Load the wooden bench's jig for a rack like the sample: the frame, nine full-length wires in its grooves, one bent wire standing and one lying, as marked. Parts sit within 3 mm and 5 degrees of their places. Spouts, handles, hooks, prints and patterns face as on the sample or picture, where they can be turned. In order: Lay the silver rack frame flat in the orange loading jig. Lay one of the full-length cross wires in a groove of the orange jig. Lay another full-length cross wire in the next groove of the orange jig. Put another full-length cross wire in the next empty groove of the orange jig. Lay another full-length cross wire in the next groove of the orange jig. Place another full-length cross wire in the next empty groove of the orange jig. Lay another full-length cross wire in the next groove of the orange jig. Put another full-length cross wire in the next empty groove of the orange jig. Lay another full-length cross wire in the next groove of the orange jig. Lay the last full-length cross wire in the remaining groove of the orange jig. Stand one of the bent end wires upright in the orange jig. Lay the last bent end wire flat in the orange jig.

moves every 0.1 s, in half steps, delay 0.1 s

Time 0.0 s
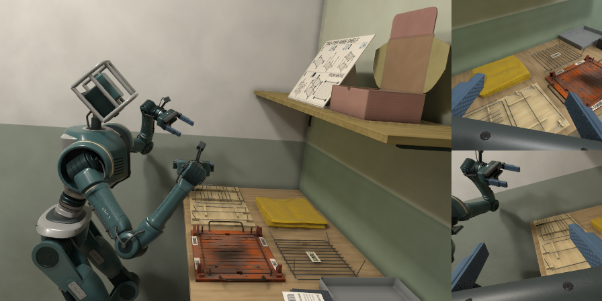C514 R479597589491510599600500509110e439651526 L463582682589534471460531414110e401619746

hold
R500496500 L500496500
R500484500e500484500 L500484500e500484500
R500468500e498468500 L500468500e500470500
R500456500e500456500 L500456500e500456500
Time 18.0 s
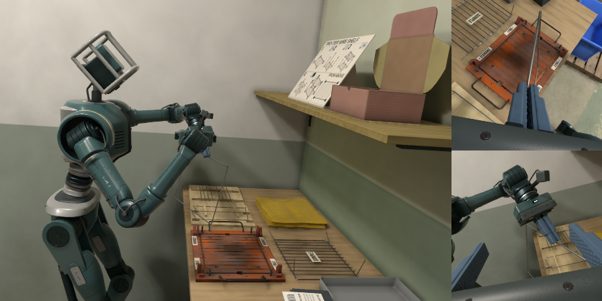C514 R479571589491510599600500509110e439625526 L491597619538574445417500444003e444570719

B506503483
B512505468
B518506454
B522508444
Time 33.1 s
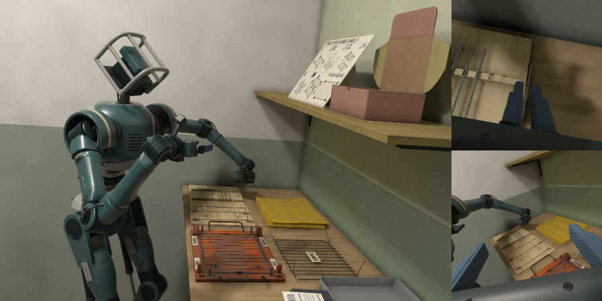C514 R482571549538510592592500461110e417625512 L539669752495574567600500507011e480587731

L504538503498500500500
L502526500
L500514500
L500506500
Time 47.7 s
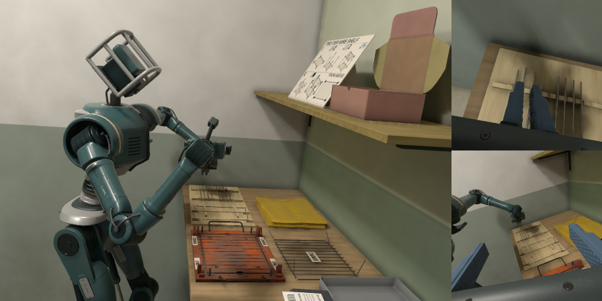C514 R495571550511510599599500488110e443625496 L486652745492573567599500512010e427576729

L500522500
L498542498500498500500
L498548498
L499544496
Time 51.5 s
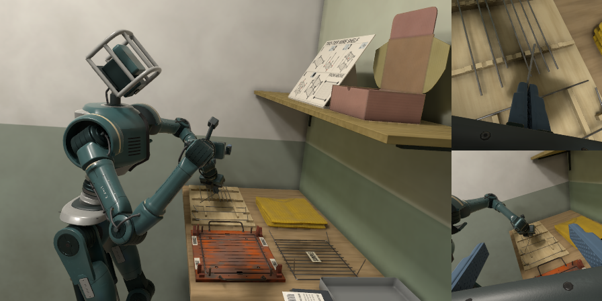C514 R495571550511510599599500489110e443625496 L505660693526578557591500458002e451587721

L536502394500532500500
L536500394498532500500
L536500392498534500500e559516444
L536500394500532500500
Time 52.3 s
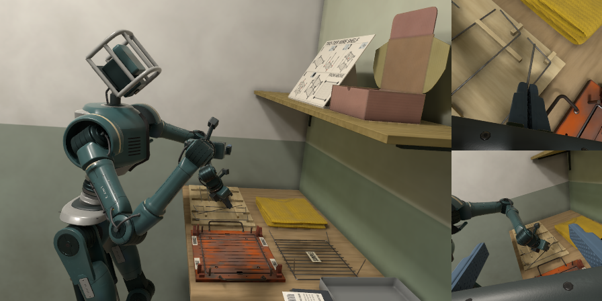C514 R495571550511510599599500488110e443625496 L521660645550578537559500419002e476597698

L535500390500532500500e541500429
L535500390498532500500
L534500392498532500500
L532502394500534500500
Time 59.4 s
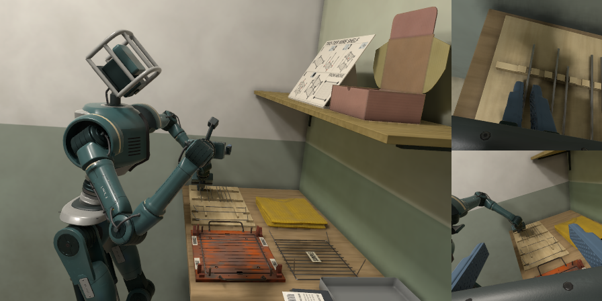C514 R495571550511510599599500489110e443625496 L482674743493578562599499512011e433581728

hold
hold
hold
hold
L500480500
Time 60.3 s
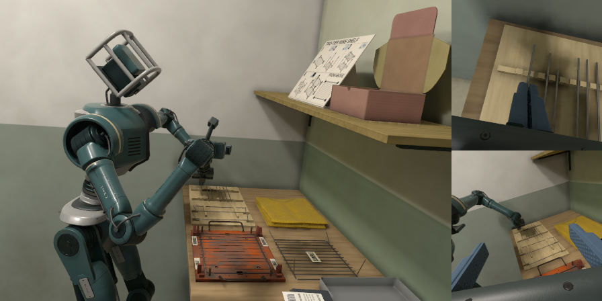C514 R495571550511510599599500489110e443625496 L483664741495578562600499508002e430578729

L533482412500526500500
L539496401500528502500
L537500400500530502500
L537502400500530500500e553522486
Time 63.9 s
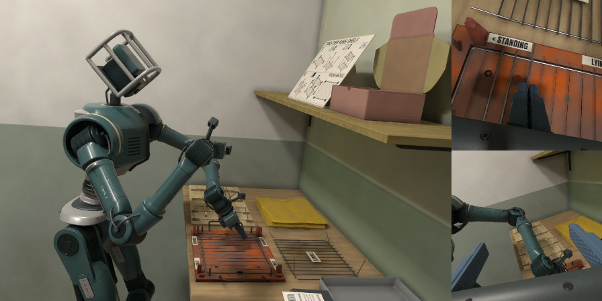C514 R495571550511510599599500488110e443625496 L535670592562578508514499401002e488604658

L500532500
L498522498
L498512500
L500506500500500500510
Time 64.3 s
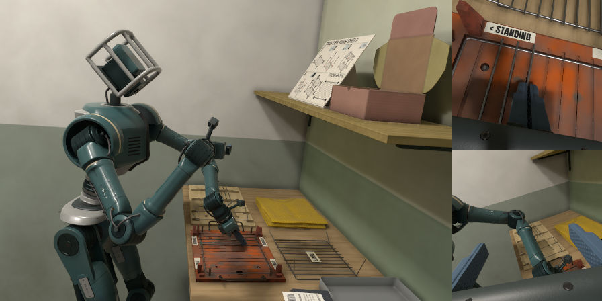C514 R495571550511510599599500488110e443625496 L535676592562578507514499401002e487606657

L502502500500500500506
hold
hold
hold
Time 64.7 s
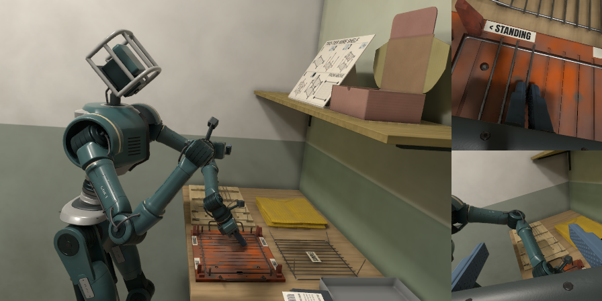C514 R495571550511510599599500489110e443625496 L535676592562578507513499401006e487607657

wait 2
L500480502500500500503
L499456506
L499436522500494500500
L497434546500486500500
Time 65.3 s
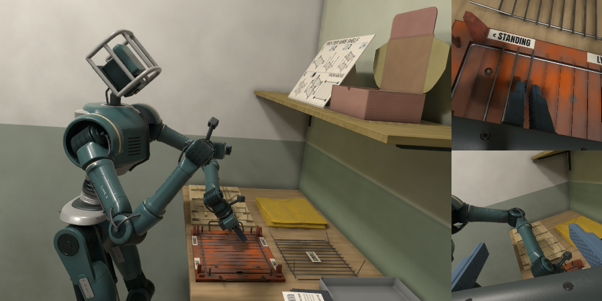C514 R495571550511510599599500489110e443625496 L535670593562578507514499401008e488605658

L496454578500478500500
L493480602502470500500
L491494614502468498500e486492567
L491498614502468498500e482492568
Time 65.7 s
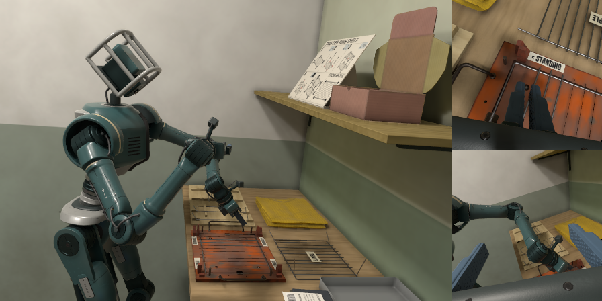C514 R495571550511510599599500489110e443625496 L533661611559578519532499405008e488600670

L491498614502468498500e478492567
L491500614502468500500e476490563
L491500612502468500500
L489498614502466498500
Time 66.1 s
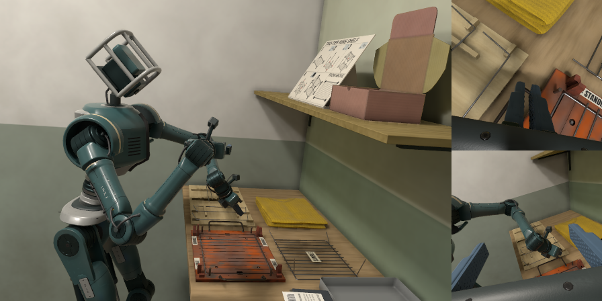C514 R495571550511510599599500489110e443625496 L531661637553577534554500416008e483598686

L489498614502466498500
L489498612502468500500
L489498612502468500500
L489498614502468498500e465480547
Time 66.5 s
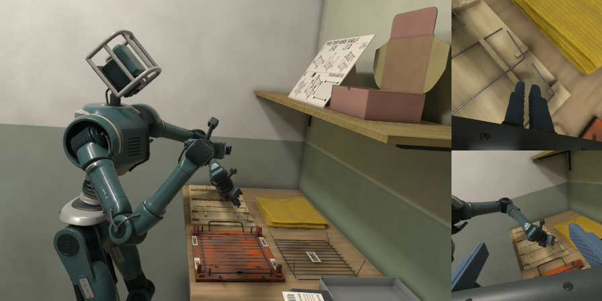C514 R495571550511510599599500489110e443625496 L529661662543577547573501432008e475596699

L487498613504468499500
L487496611502468498500
L488498609502468500500
L489498612502468500500
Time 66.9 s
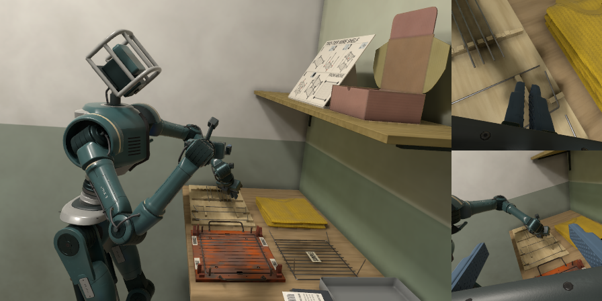C514 R495571550511510599599500488110e443625496 L526660687531575558588501452008e467592709

L488496609502468498500
L487496611502468498500
L487498611502468498500
L488498607502468498500
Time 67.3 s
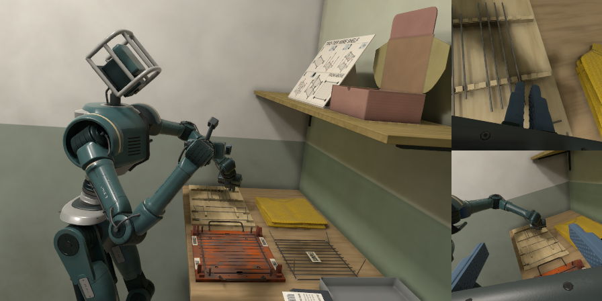C514 R495571550511510599599500488110e443625496 L523660712516574565597501475008e459590716

L488498607502470500500e486488512
L486496607502470500500e491486509
L487496599502470498500
L489500589502474498500
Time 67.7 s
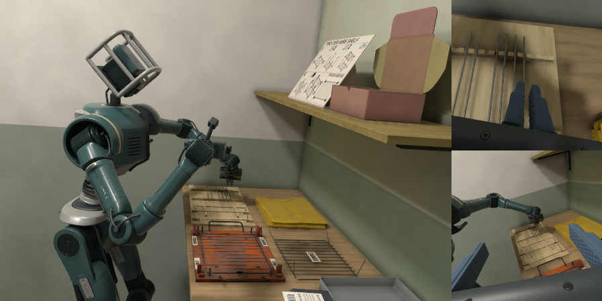C514 R495570550511510599599500488110e443625496 L521659735501573568600501499008e455587718

L492510566502480498500
L496514542502488500500
L499510520502494500500
hold
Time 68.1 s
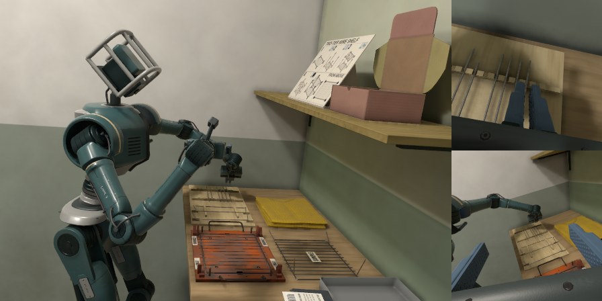C514 R495571550511510599599500488110e443625496 L519661748492573568599500512008e456589718

hold
L502516500496502499500
L504534503492502499500
L506546501494500499500
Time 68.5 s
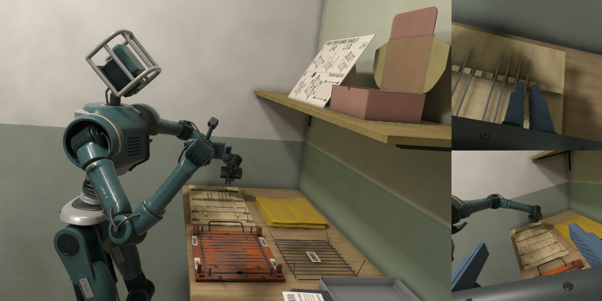C514 R495571550511510599599500488110e443625496 L519664749492574567599500512008e456589717

L504550501494500499500
L502540500
L500526500
L500514500
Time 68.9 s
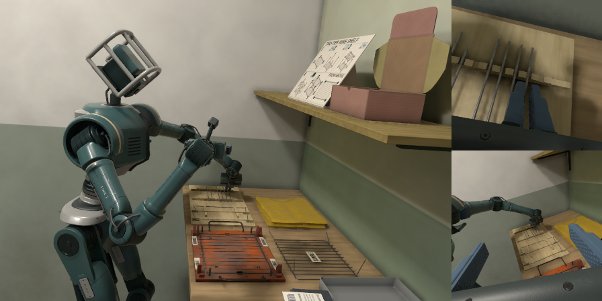C514 R495571550511510599599500488110e443625496 L520673749492576564599500512008e459593715

L500508500
hold
hold
L500498500500500500492
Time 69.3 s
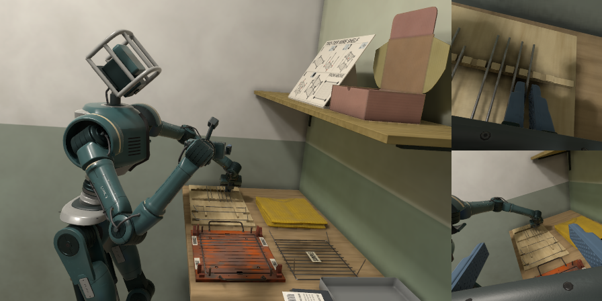C514 R495571550511510599599500489110e443625496 L520675749492576564599500512008e459594714

hold
hold
hold
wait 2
L500480500
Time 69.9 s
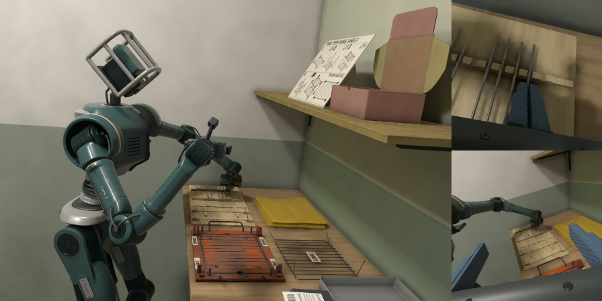C514 R495571550511510599599500489110e443625496 L520674749492576564599500512002e459594714

L501456496
L503438480500506500500
L504434458500512500500
L506454430500520500500
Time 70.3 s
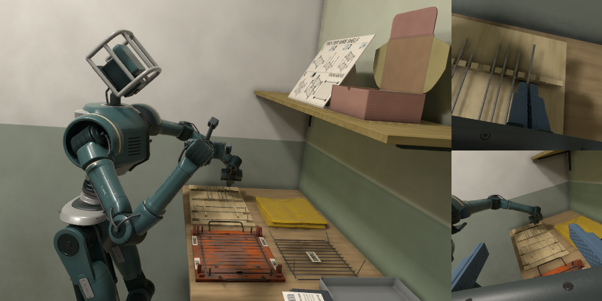C514 R495571550511510599599500489110e443625496 L520664746495576565600500508002e457590717

L510480406500526500500
L512496395500528502500
L512500393500530502500
L512502393500530500500e520502487
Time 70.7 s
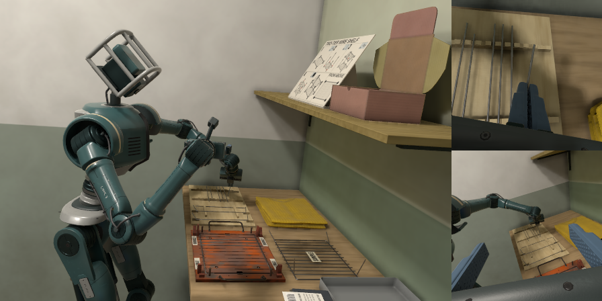C514 R495571550511510599599500489110e443625496 L523660725507576564599500489002e455588718

L512502391498530500500e525504483
L512502393498530500500e527508480
L512502391500530500500
L512500391500530500500
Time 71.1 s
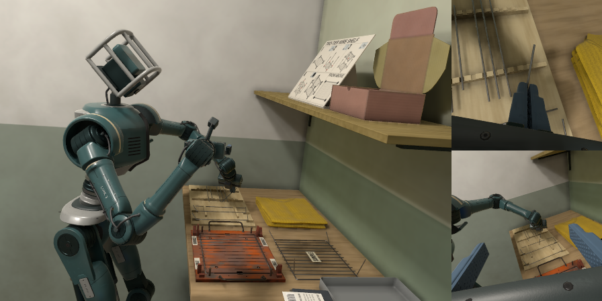C514 R495571550511510599599500489110e443625496 L525660701522576561594500466002e460589715

L510500390500530502500
L510500390498530500500
L510502390498530500500e538514459
L510502390500530500500e541510454
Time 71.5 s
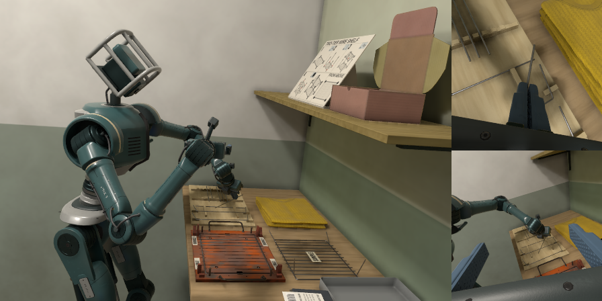C514 R495571550511510599599500489110e443625496 L528660677536576554584499445002e468593708

L512500391500530500500e542510448
L511500388500530500500
L510500392498530500500
L510500390498530500500
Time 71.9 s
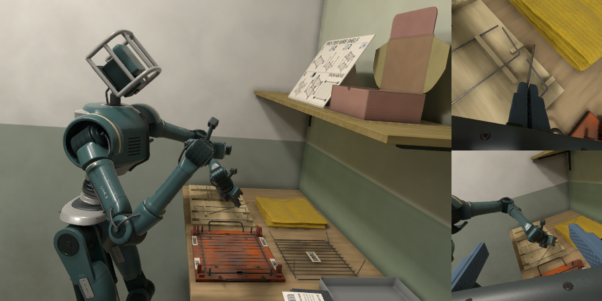C514 R495571550511510599599500489110e443625496 L530660652547576544569500427002e477596696

L511500388500530500500
L508500390500530500500
L508500390498530500500e528502433
L508500390498530500500
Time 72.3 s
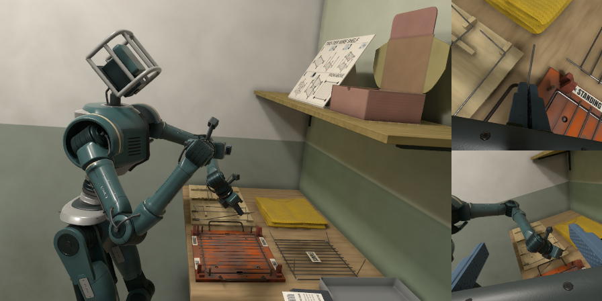C514 R495571550511510599599500488110e443625496 L532660627556577532550499414002e484599682

L509500388500530500500
L509500388500530500500
L508500390500530500500
L508504396498530500500
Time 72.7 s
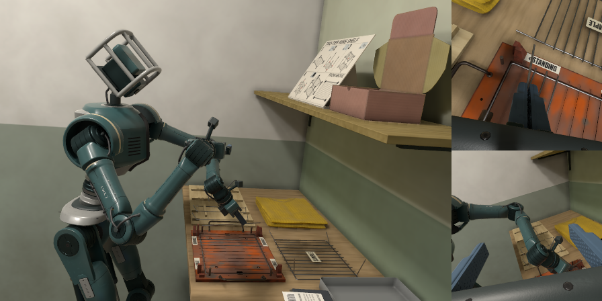C514 R495571550511510599599500488110e443625496 L534660603562577519530499404002e489600667

L505512410498526500500
L503524442500516500500e500506458
L501530470500508500500
L502520488
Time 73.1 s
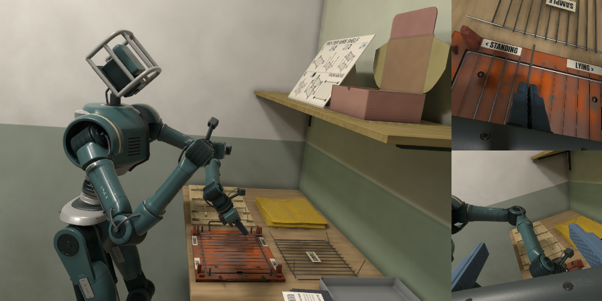C514 R495571550511510599599500488110e443625496 L535664586564576509514499401002e490601654

hold
hold
hold
L500514502
L498528502500502500500
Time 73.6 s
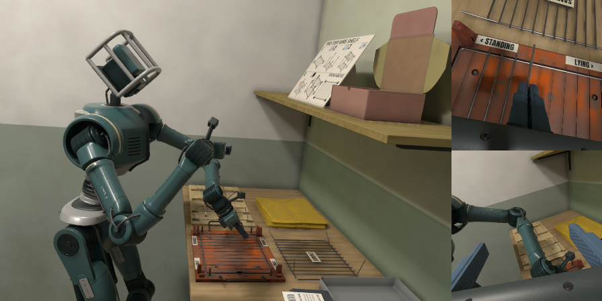C514 R495571550511510599599500489110e443625496 L535665585564577508514499401002e489602652

L498538502
L500540502
L500532500
L500522500
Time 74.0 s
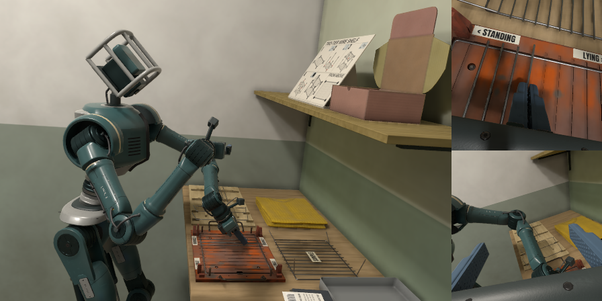C514 R495571550511510599599500488110e443625496 L535673586564577507513499401002e488606651

L498514500498500502500
L498506500498500502510
L500500500500500500506
hold
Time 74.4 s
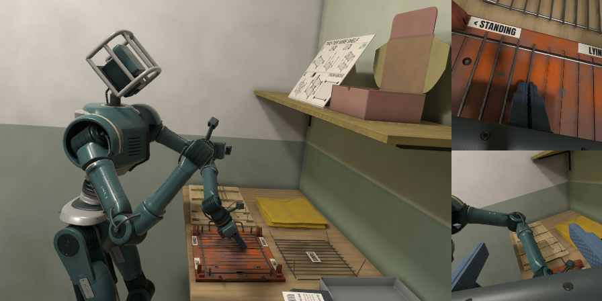C514 R495571550511510599599500489110e443625496 L535676586563577507513498401002e487608651

hold
hold
hold
hold
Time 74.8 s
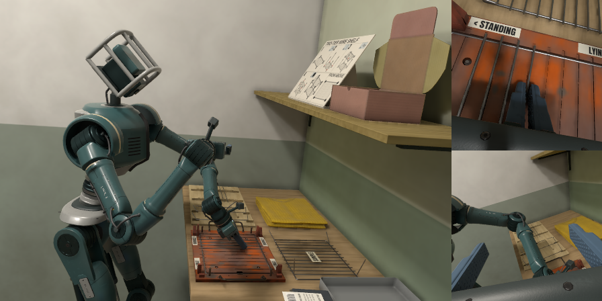C514 R495571550511510599599500489110e443625496 L535676586564577507513498401006e487608651

hold
hold
hold
hold
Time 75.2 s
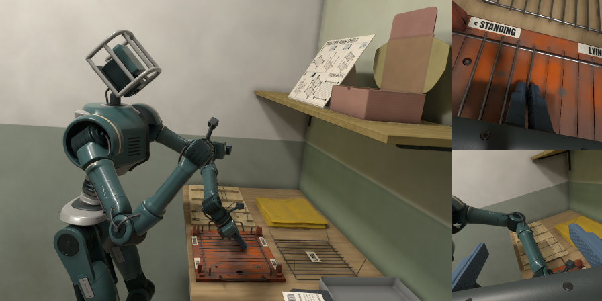C514 R495571550511510599599500489110e443625496 L535676586564577507513498401006e487608651

L502502500
L504502501500498500494
hold
hold
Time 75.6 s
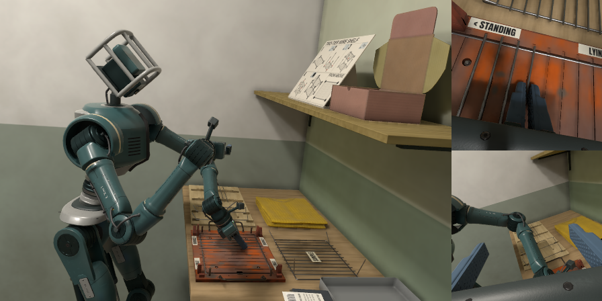C514 R495571550511510599599500489110e443625496 L535676586564577507513498401003e487608651

hold
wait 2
L500502500500500500510
L500502500500500500506
hold
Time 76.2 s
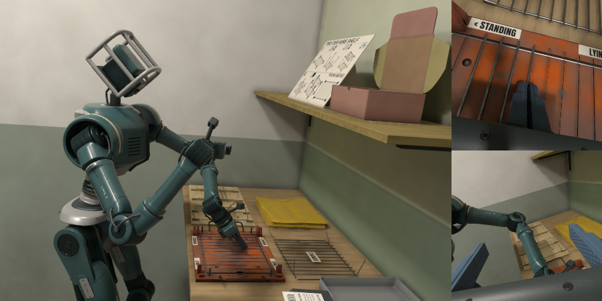C514 R495571550511510599599500489110e443625496 L535676586564577507514498401007e487608651

hold
hold
hold
L500480500500500500503
L499458504
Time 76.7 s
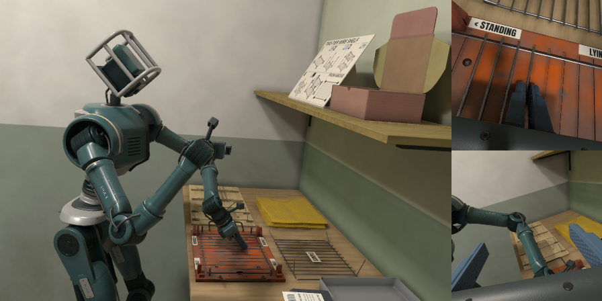C514 R495571550511510599599500489110e443625496 L535676586564577508514498401006e487608651

L499438520500494500500
L495434544502488500500
L491454573502480500500e506472554
L489480598500474500500e498484566
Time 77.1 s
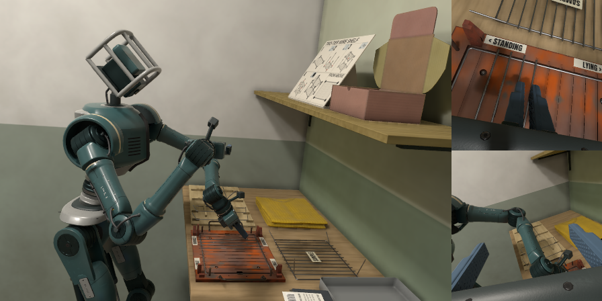C514 R495571550511510599599500489110e443625496 L535664591563577511518499402008e489602656

L488494609500470500500e491494571
L486498609502470500500e486498569
L483498611502470498500e482498568
L484498609502470498500e480494568
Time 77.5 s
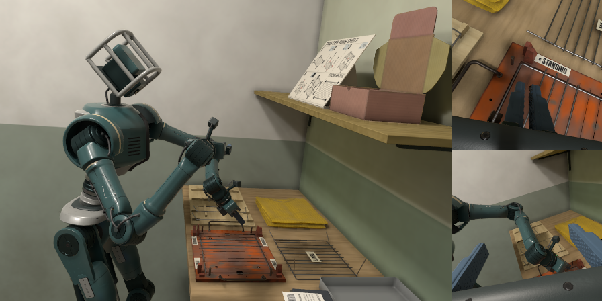C514 R495571550511510599599500489110e443625496 L532661613560577524538499408008e487600672

L484500609502470500500e476494567
L484500609502470500500e472492567
L484498609502470500500e470490564
L484498609502470500500e466488564
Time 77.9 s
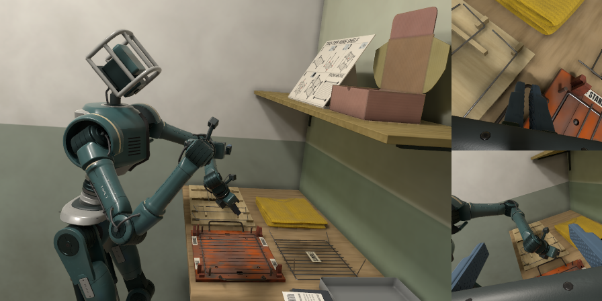C514 R495571550511510599599500489110e443625496 L528661637553576538558500418008e482598687

L484498609502470498500e462488561
L484498609502470498500e461486559
L484498607500470500500e459486555
L484498609500470500500e458482552
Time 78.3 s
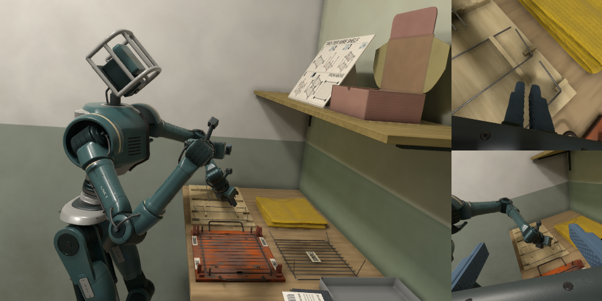C514 R495571550511510599599500489110e443625496 L524661662544575550575500434008e474596700

L482498608502470500500
L482498608502470500500
L482498606502470498500
L482498606502470498500
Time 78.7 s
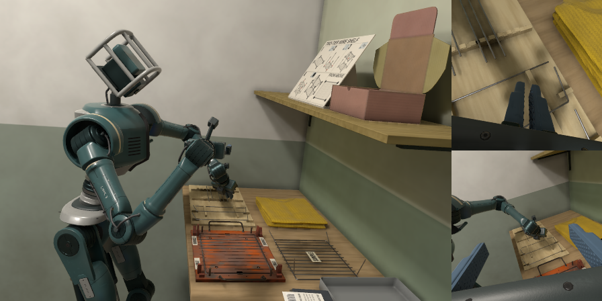C514 R495571550511510599599500489110e443625496 L520660686531575559588501453008e464592711

L480498606502470500500
L482498605502470500500
L482498606502470500500
L480498606502472500500
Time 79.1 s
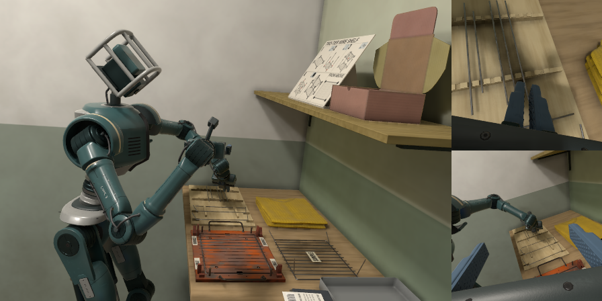C514 R495571550511510599599500489110e443625496 L516660709517574565597501474008e455589718

L480498604500472498500
L483498603502470498500
L483500597502472500500e489490506
L485502585500476500500e491492505
